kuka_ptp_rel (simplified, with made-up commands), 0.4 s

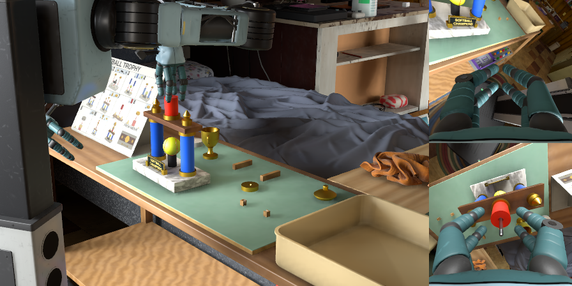R joints 81 46 -82 113 84 -93 26, 431 -149 248, 1 0 -100, 77 64 1, 50, tips 19 -33 131, 19 33 131, -19 33 131, -19 -33 131. L joints 45 69 -97 126 -59 22 -145, 250 53 127, -7 -87 -50, -85 -21 49, 5, tips 19 11 131, 19 -10 131, -19 -12 131, -19 11 131. Torso joints 775. Base. Camera -1089 -791 654, 90 31 -31, 32 -95 0

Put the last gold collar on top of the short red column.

R: PTP_REL {A1 -0.03, A2 4.53, A3 -1.11, A4 -4.65, A5 -0.31, A6 2.14, A7 -10.07}
R: GRIP(49.9)
L: PTP_REL {A1 -0.17, A2 -0.22, A3 0.03, A4 -0.29, A5 0.12, A6 -0.03, A7 -0.23}
L: GRIP(5.2)
SET_torso({t1 1.5})
